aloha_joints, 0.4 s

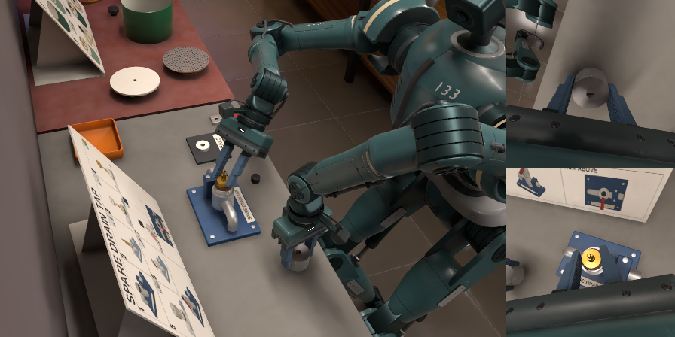R joints 65 41 -68 118 -131 72 41, 501 -75 891, 55 34 -76, 53 -85 0, 28. L joints 124 12 -146 111 -62 40 172, 401 108 811, -1 1 -100, 97 26 -1, 48. Torso joints 312. Base. Camera 776 727 1715, -28 -67 -68, -94 34 6
[2.165, 0.212, -2.542, 1.930, -1.074, 0.703, 3.005, 0.43, 1.127, 0.712, -1.184, 2.058, -2.282, 1.256, 0.718, 0.25, 0.312, 0.000, 0.000, 0.000]

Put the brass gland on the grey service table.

[2.167, 0.213, -2.541, 1.931, -1.073, 0.704, 3.005, 0.34, 1.136, 0.710, -1.178, 2.059, -2.271, 1.266, 0.717, 0.01, 0.312, 0.000, 0.000, 0.000]
